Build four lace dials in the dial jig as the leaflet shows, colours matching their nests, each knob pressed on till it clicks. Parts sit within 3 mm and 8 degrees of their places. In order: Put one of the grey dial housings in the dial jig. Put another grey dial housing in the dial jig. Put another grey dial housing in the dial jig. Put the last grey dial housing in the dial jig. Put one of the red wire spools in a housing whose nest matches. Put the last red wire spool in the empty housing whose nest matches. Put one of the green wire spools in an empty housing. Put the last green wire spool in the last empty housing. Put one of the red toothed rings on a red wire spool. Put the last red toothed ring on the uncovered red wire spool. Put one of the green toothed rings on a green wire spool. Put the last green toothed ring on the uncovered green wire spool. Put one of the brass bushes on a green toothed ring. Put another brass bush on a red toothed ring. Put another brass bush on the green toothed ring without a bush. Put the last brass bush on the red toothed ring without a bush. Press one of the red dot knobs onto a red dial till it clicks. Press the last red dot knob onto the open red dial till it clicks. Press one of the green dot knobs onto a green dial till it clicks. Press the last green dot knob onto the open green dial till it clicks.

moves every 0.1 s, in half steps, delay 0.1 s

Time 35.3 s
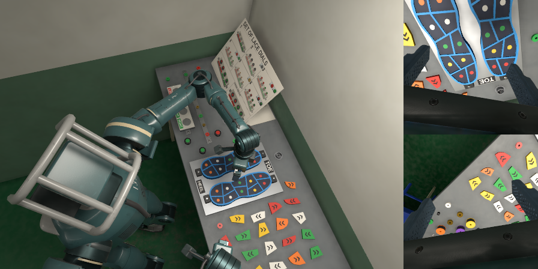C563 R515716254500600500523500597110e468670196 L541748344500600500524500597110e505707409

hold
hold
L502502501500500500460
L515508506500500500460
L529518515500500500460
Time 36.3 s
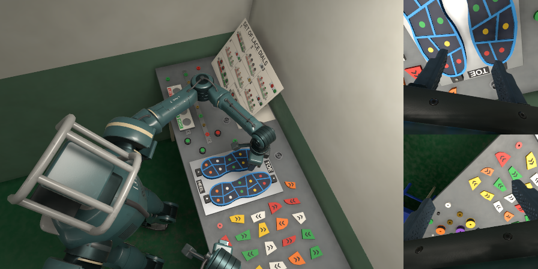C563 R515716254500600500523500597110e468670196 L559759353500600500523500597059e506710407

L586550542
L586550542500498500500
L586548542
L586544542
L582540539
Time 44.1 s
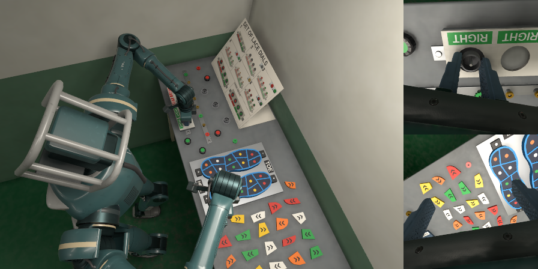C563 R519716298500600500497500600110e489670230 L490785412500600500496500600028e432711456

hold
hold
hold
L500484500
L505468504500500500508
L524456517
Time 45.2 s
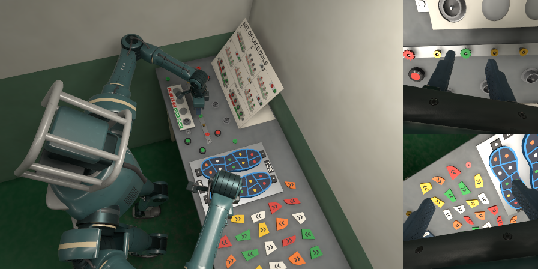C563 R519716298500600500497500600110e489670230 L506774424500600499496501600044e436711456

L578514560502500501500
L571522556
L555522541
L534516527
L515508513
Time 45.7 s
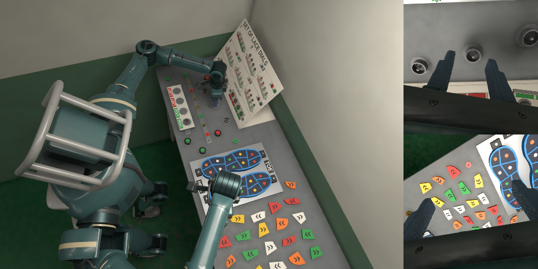C563 R519716298500600500497500600110e489670230 L524778438500600500496500600044e450715453

L503504503
hold
L500500500500500500500
hold
L500502500500500500493
L500516500e500498500
L499532502e504498499
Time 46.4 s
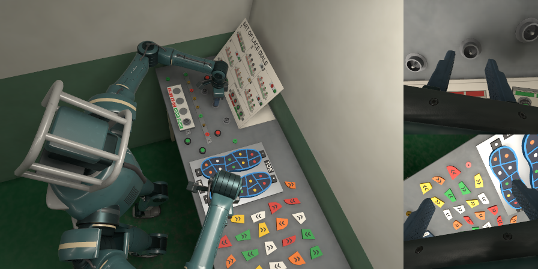C563 R519716298500600500497500600110e489670230 L525779439500600500496500600043e452716452

L502534501e507502498
L502532501e505508497
L500526500
L500518500
hold
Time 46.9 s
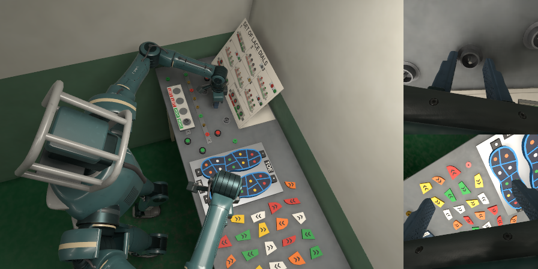C563 R519716298500600500497500600110e489670230 L525787439500600500496500600037e453717452

hold
L498500499500500500485
hold
L500500500
hold
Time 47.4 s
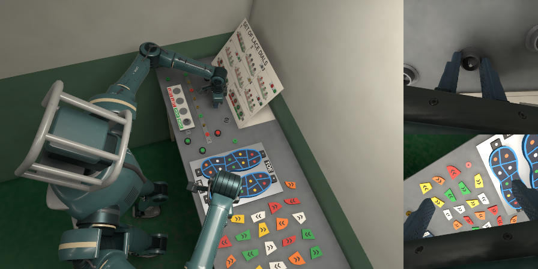C563 R519716298500600500497500600110e489670230 L525788439500600500496500600026e453717452

hold
hold
L500486500
L496472499
L477456502
L453450503
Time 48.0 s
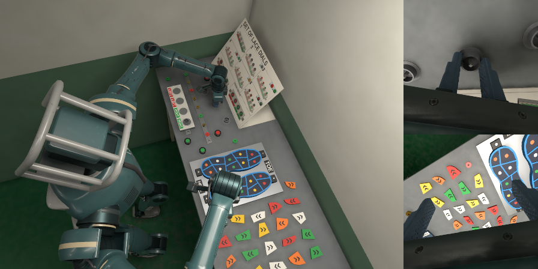C563 R519716298500600500497500600110e489670230 L525785439500600500496500600026e452716452

L432456505
L417468507
L408480507
L407490506
L408500507
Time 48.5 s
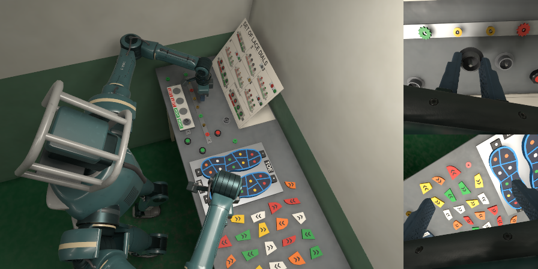C563 R519716298500600500497500600110e489670230 L506775441500600500496500600026e433710456

L417506505
L439508503
L464508502
L482506503
hold
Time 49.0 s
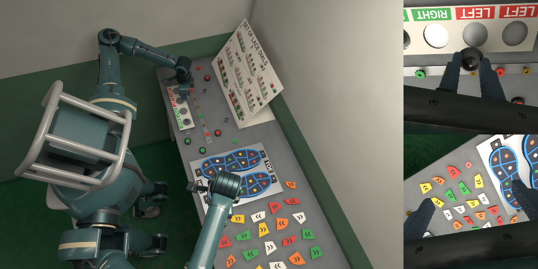C563 R519716298500600500497500600110e489670230 L487775442500600500496500600026e415703455

L500500500
hold
L500500500
L492508500
L482518499
L477524500
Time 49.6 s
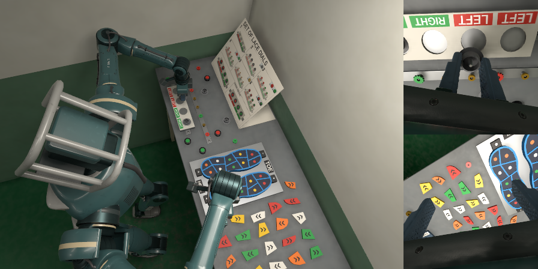C563 R519716298500600500497500600110e489670230 L485777442500600500496500600026e414703455

L479526500
L487522500
L496518501
L500516500
L500514500
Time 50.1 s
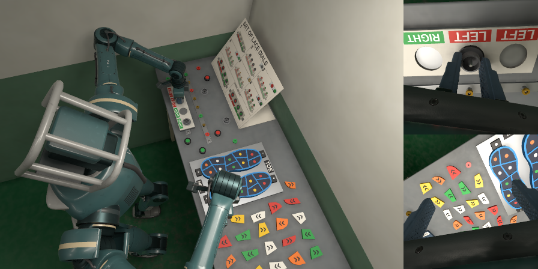C563 R519716298500600500497500600110e489670230 L481783442500600500496500600026e412702455

L500510500
hold
hold
L500500500500500500510
hold
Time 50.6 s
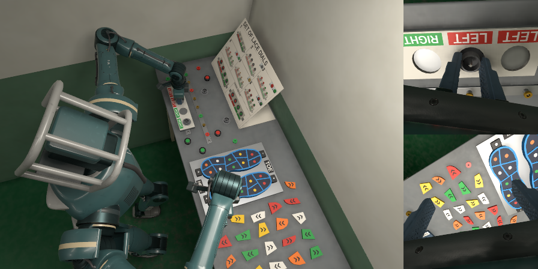C563 R519716298500600500497500600110e489670230 L481785442500600500496500600026e413702455

hold
hold
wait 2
L500482500
L504464501500500500508
L527454514
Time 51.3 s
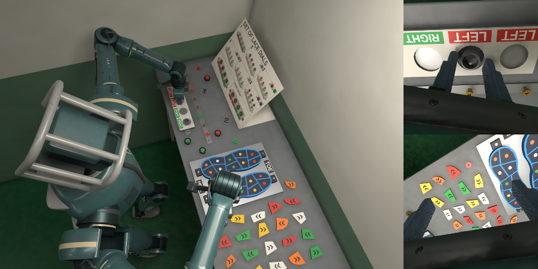C563 R519716298500600500497500600110e489670230 L482782442500600500496500600037e412702455

L554452530
L578468541
L588490549
L590510549
L584520547
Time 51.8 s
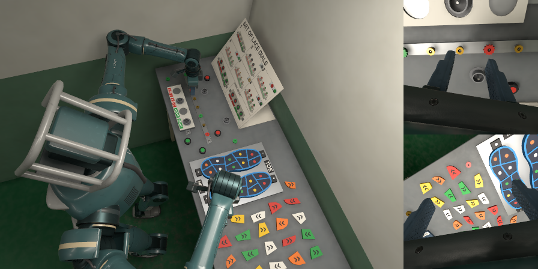C563 R519716298500600500497500600110e489670230 L500774452500600500496500600044e423706456

L563522535
L539518522
L518510511501500498500
hold
hold
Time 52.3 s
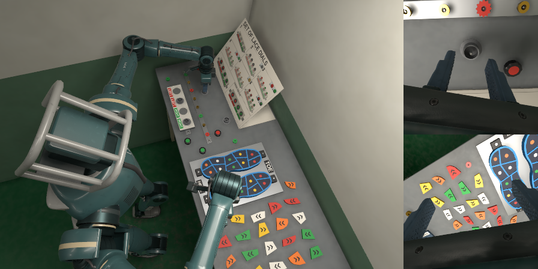C563 R519716298500600500497500600110e489670230 L512778459500600499496501600044e437712456

hold
L500516500502500501493
L502532501
L502536501
L499532502
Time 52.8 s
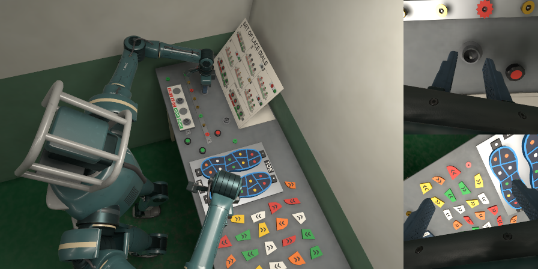C563 R519716298500600500497500600110e489670230 L512783459500600500496500600037e438713456

L500524500
L500516500
L500510500e506494502
hold
hold
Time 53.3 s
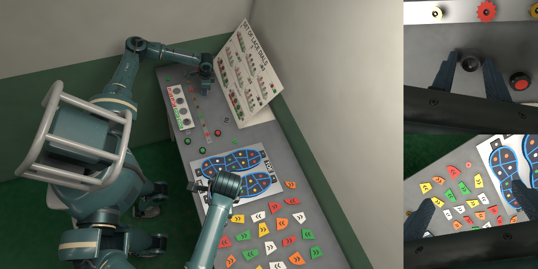C563 R519716298500600500497500600110e489670230 L512788459500600500496500600037e439713455

L500500500500500500485
hold
hold
hold
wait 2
L498486499
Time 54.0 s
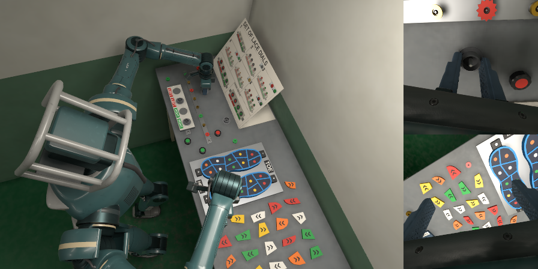C563 R519716298500600500497500600110e489670230 L512788459500600500496500600026e439713455

L494472500
L475460499
L451456496
L426466495
L412480495498500501500
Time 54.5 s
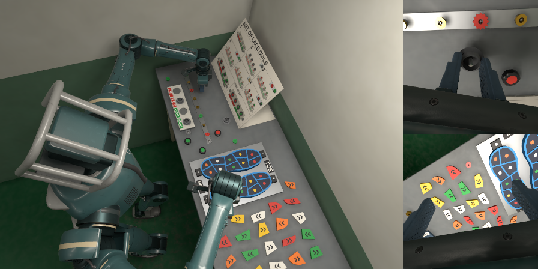C563 R519716298500600500497500600110e489670230 L507780459501600501496499600026e432710456

L408488494
L416490494
L437492494
L461496497
L482500499499500502500
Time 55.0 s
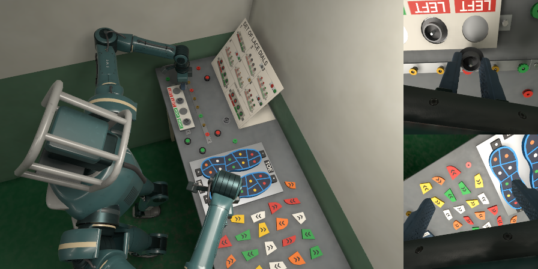C563 R519716298500600500497500600110e489670230 L484776457500600500496500600026e411702454

hold
L500500500
hold
L500500500
L492508500
L483518501
